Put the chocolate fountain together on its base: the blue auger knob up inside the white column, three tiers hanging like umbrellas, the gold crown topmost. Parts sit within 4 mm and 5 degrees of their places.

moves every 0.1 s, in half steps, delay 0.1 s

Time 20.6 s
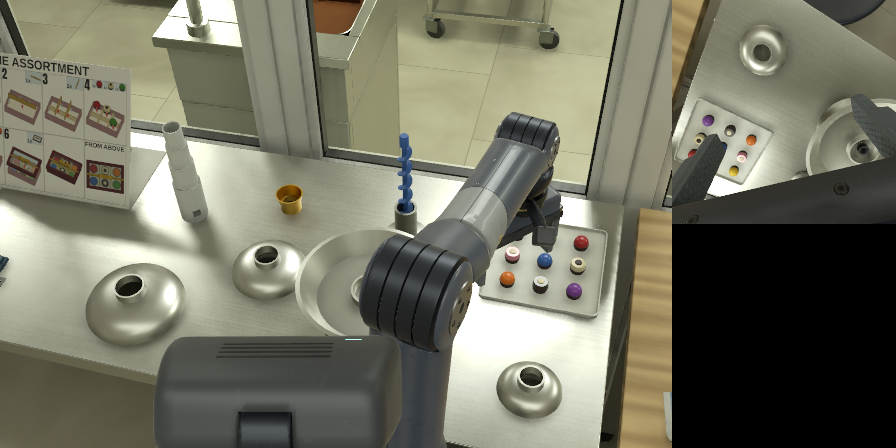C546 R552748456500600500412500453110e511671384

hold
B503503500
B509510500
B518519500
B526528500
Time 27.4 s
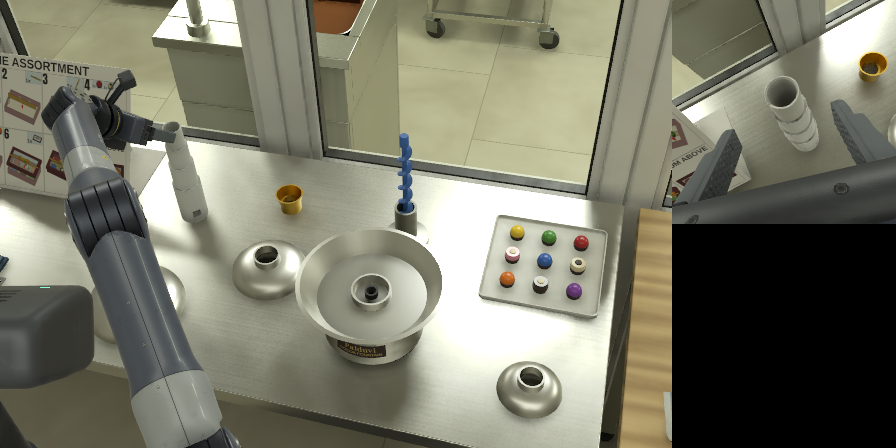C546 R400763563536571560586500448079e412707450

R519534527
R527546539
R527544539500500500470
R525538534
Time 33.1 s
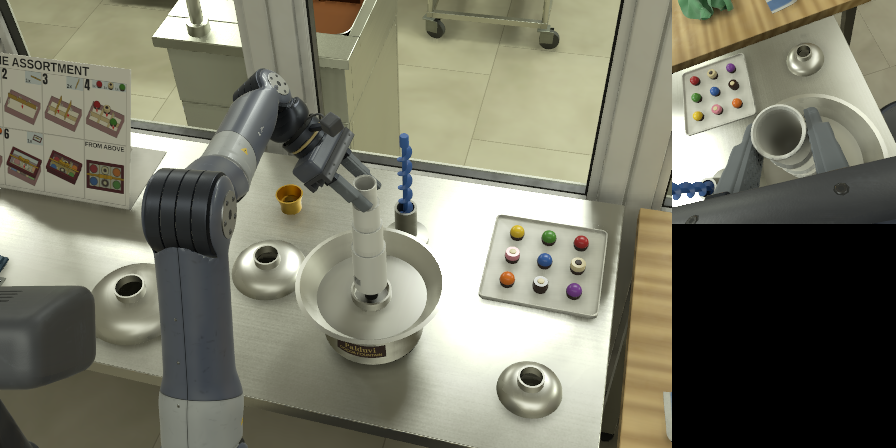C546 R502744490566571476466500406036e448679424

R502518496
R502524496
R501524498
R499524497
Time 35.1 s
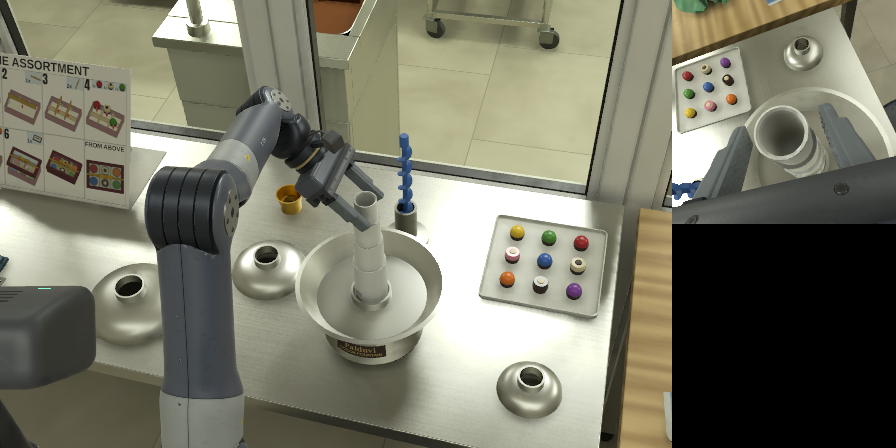C546 R501751490566571476466499406059e448680426

R454448543501490498485
R479470567499480497500
R512500585500470496500
R530520593500466496500
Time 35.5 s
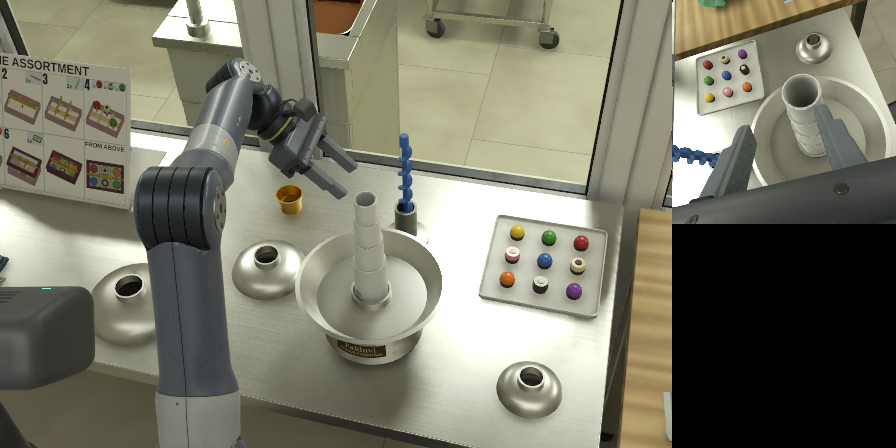C546 R492741500569570481474500403048e445682429

R536526595500464496500
R539528594500464494500
R539528594500464494500
R536526589502466494500
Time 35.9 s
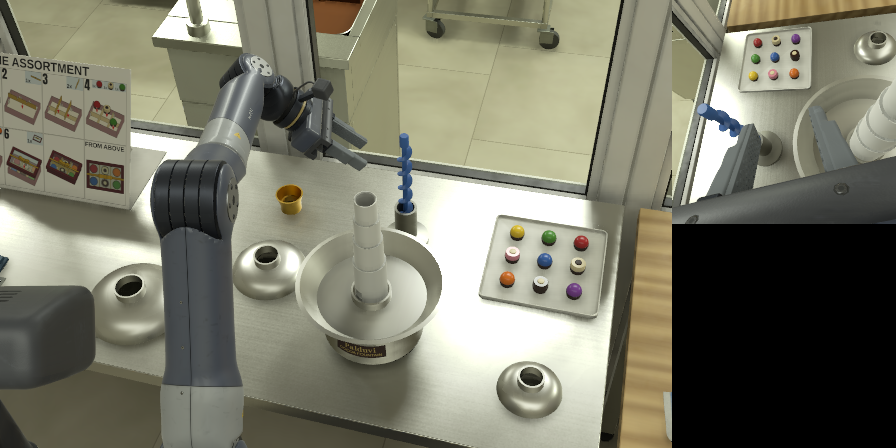C546 R500747521574567499499500400044e447689439

R533526581502468496500
R527520565502474496500
R518512544503482497500
R510506524503490499500
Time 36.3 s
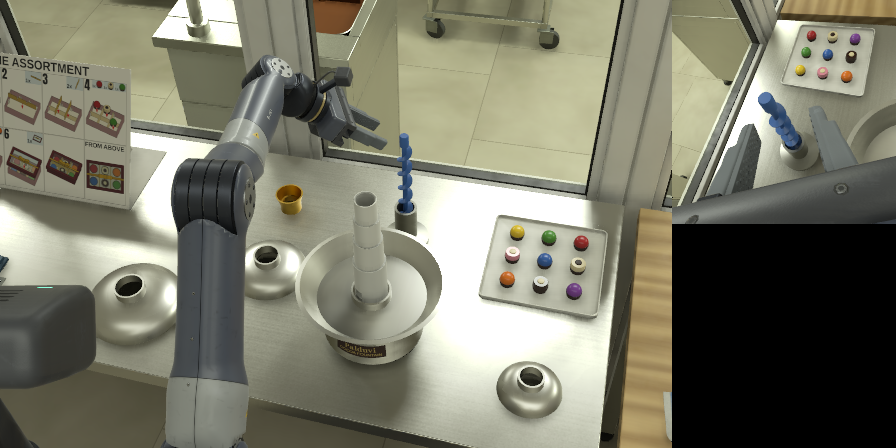C546 R507752539574565516521499402044e450696447

hold
R501500498
hold
hold
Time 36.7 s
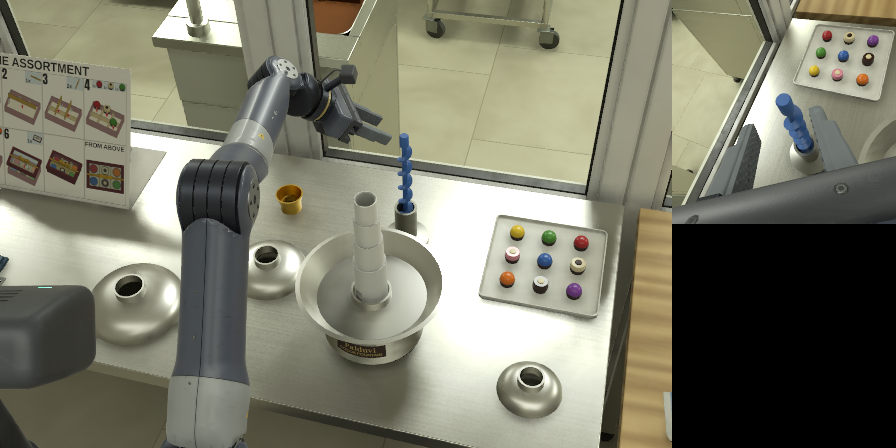C546 R508753542574565520526500403044e451698448

hold
R514510502
R531524504
R540532508
R542532509500500500484
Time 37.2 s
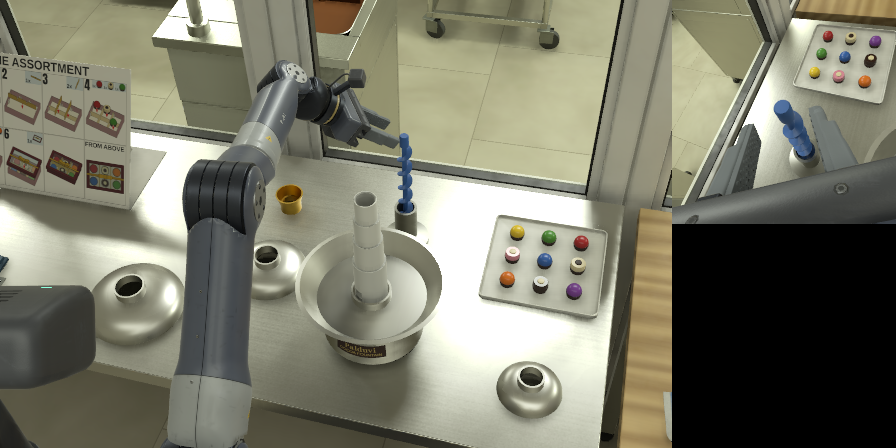C546 R512757543574565520526500403044e453699450

R536528508
R526522504
R514510502
hold
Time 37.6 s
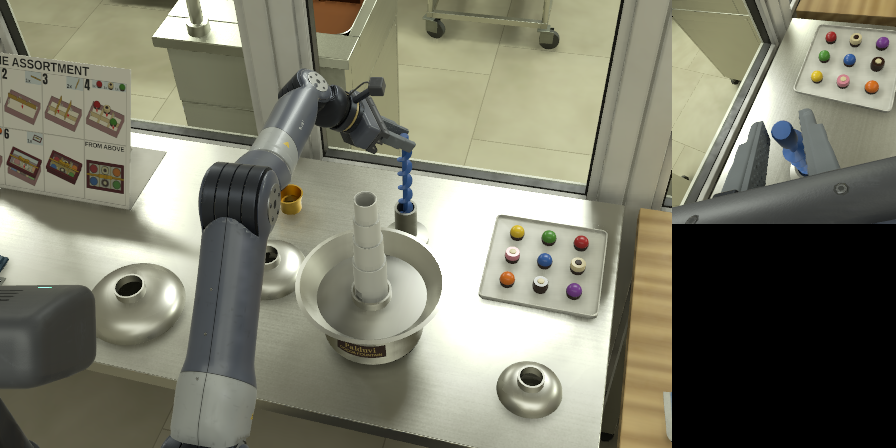C546 R519763545574565519525500403028e457704453

hold
R499498497501498498480
hold
R499498497500500500500
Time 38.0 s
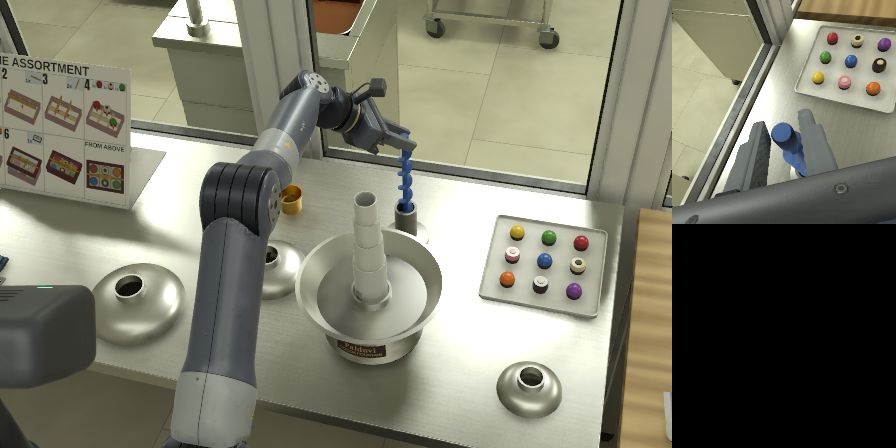C546 R520763545574564520526500404022e457704453

hold
hold
hold
R499472497500500500492
R499444497
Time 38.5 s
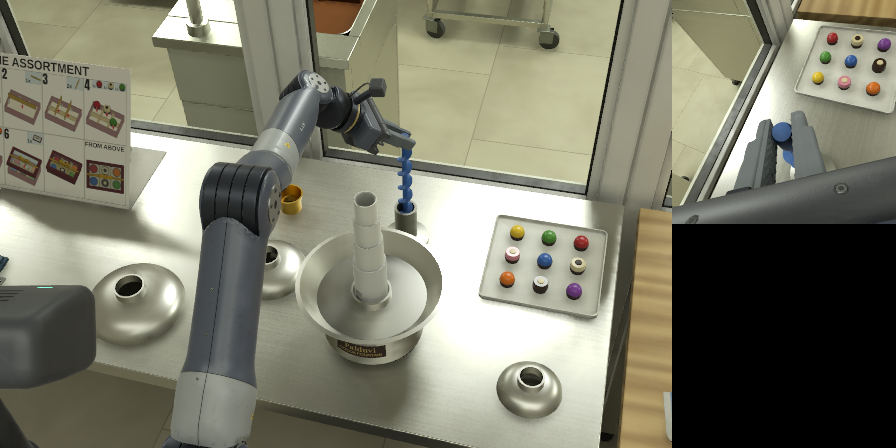C546 R520762545574564520526500403015e457704453

R499416497
R501402498
R500392496
R499392493
